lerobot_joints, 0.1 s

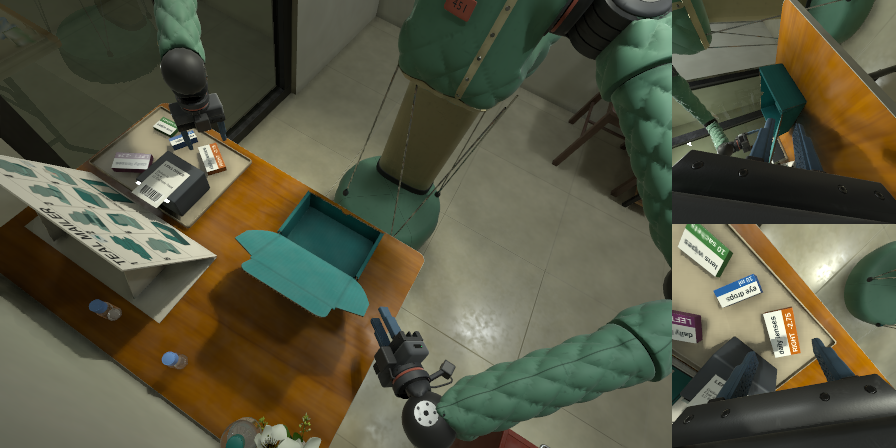R joints 74 78 -92 121 77 -76 -13, 589 -453 845, 0 0 -100, -84 54 0, 75. L joints 76 40 -97 79 147 -85 -42, 752 148 861, -63 -65 -43, 57 -1 -82, 26. Torso joints 677. Base. Camera 966 65 1565, -44 -14 -89, -51 85 12
{"right_j1.pos": 73.9, "right_j2.pos": 78.3, "right_j3.pos": -92.3, "right_j4.pos": 121.4, "right_j5.pos": 77.0, "right_j6.pos": -76.0, "right_j7.pos": -12.8, "right_grip.pos": 68, "left_j1.pos": 75.8, "left_j2.pos": 40.4, "left_j3.pos": -97.0, "left_j4.pos": 79.1, "left_j5.pos": 146.6, "left_j6.pos": -85.3, "left_j7.pos": -42.2, "left_grip.pos": 24, "t1.pos": 676.7, "forward.pos": 0.0, "left.pos": 0.0, "turn_left.pos": 0.0}

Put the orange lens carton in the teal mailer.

{"right_j1.pos": 71.7, "right_j2.pos": 77.4, "right_j3.pos": -93.1, "right_j4.pos": 120.1, "right_j5.pos": 75.1, "right_j6.pos": -73.7, "right_j7.pos": -12.5, "right_grip.pos": 64, "left_j1.pos": 75.8, "left_j2.pos": 40.4, "left_j3.pos": -97.0, "left_j4.pos": 79.0, "left_j5.pos": 146.6, "left_j6.pos": -85.4, "left_j7.pos": -42.2, "left_grip.pos": 24, "t1.pos": 676.8, "forward.pos": 0.0, "left.pos": 0.1, "turn_left.pos": 0.0}
